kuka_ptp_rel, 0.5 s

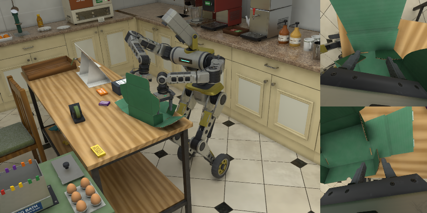R joints 127 27 -120 107 -70 69 -109, 438 -100 918, 18 -1 -98, -4 -100 0, 45. L joints 99 32 -95 83 -83 90 -60, 512 155 884, 2 -1 -100, 94 -35 2, 75. Torso joints 291. Base. Camera 1684 1322 1781, -62 -63 -46, -68 73 -8

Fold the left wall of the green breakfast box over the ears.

R: PTP_REL {A1 -3.05, A2 -2.62, A3 -3.35, A4 0.77, A5 -3.63, A6 -5.34, A7 3.29}
R: GRIP(58.4)
L: PTP_REL {A1 0.04, A2 0.03, A3 0.02, A4 0.05, A5 0.02, A6 0.03, A7 0.02}
L: GRIP(76.1)
